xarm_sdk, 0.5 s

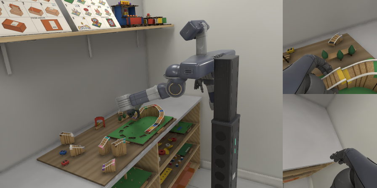R 299 -522 172, 0 0 -100, 83 -56 0, 96, tips 15 -12 123, 21 106 124, 4 106 125, -13 107 122, -28 104 102. L 577 8 65, 7 -42 -90, -99 -15 -1, 31, tips 15 -24 124, 23 -70 125, 6 -70 125, -10 -43 56, -22 -42 51. Base. Camera -535 1223 725, 62 -73 -28, -77 -63 -8
right.set_servo_cartesian([299.1, -522.0, 172.2, -179.9, 0.3, 55.7])
right.set_gripper_position(850)
right.move_thumb(15.0, -12.0, 123.1)
right.move_index(21.1, 105.7, 124.2)
right.move_middle(4.0, 106.3, 125.3)
right.move_ring(-12.5, 106.7, 121.6)
right.move_little(-28.1, 104.4, 102.2)
left.set_servo_cartesian([577.3, 8.1, 64.9, -179.4, -25.2, -81.4])
left.set_gripper_position(273)
left.move_thumb(14.9, -23.9, 124.1)
left.move_index(23.4, -69.5, 124.9)
left.move_middle(6.3, -70.0, 124.8)
left.move_ring(-9.8, -42.8, 55.8)
left.move_little(-21.7, -41.6, 50.6)
base.move(0.0, 0.0, 0.0)

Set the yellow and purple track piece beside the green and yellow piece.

right.set_servo_cartesian([299.5, -522.1, 172.0, -180.0, 0.3, 55.7])
left.set_servo_cartesian([577.2, 8.0, 55.5, -179.5, -25.2, -81.3])
left.set_gripper_position(142)
left.move_thumb(16.4, -36.1, 121.8)
left.move_index(22.7, -62.7, 123.5)
left.move_middle(6.0, -65.5, 123.3)
left.move_ring(-9.9, -43.0, 55.7)
left.move_little(-21.3, -41.6, 50.6)
base.move(0.0, -0.1, 0.0)
